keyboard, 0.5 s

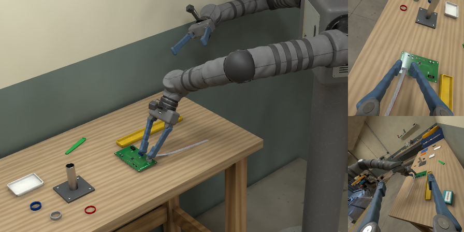R 12 892 2031, -39 11 -91, -82 41 40, 124. L -144 1103 1642, -44 80 -41, -72 -3 70, 25. Camera 1151, -3 51 86, 100 5 0

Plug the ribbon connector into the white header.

L> d25 r58 w24
